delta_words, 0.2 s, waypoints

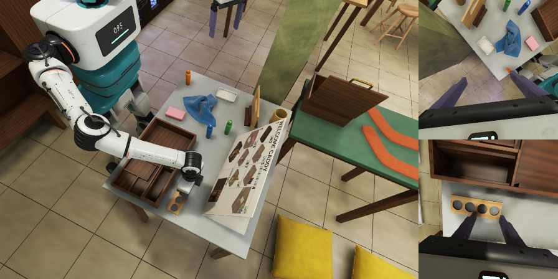R 10 911 297, 0 100 -1, 41 1 91, 67. L 129 597 938, 0 100 0, -81 0 -58, 128. Base. Camera 935, 9 86 51, 99 -10 0

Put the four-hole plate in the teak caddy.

R left 10 up 27 near 8 tipaway 0 open 26 L up 1
